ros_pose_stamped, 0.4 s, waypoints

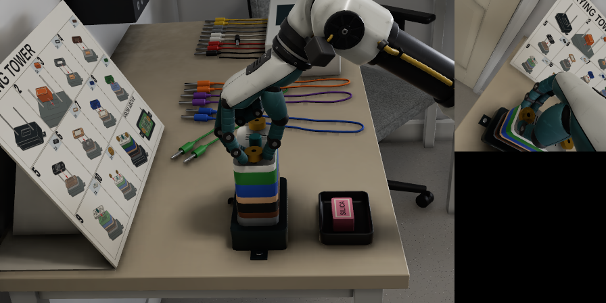R 575 -245 1001, 0 1 -100, 99 -11 0, 18, tips 17 30 124, 24 62 125, 7 64 125, -10 43 56, -22 42 51. Base. Camera 599 523 1441, 1 -87 -50, -100 3 -8
pose: {position: {x: 0.5750, y: -0.2446, z: 1.0009}, orientation: {x: -0.745, y: -0.667, z: -0.002, w: 0.004}}
gripper: {position: 0.0176}
thumb: {thumb_x: 0.0167, thumb_y: 0.0304, thumb_z: 0.1237}
index: {index_x: 0.0245, index_y: 0.0623, index_z: 0.1253}
middle: {middle_x: 0.0067, middle_y: 0.0636, middle_z: 0.1249}
ring: {ring_x: -0.0098, ring_y: 0.0428, ring_z: 0.0555}
little: {little_x: -0.0219, little_y: 0.0420, little_z: 0.0507}
base: {forward: 0.0000, left: 0.0000, turn_left: 0.000}

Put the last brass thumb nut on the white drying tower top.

pose: {position: {x: 0.5755, y: -0.2453, z: 0.9998}, orientation: {x: -0.967, y: -0.254, z: -0.001, w: 0.001}}
gripper: {position: 0.0032}
thumb: {thumb_x: 0.0172, thumb_y: 0.0438, thumb_z: 0.1196}
index: {index_x: 0.0222, index_y: 0.0516, index_z: 0.1216}
middle: {middle_x: 0.0059, middle_y: 0.0556, middle_z: 0.1216}
ring: {ring_x: -0.0099, ring_y: 0.0431, ring_z: 0.0553}
little: {little_x: -0.0215, little_y: 0.0420, little_z: 0.0507}
base: {forward: -0.0001, left: 0.0000, turn_left: 0.000}
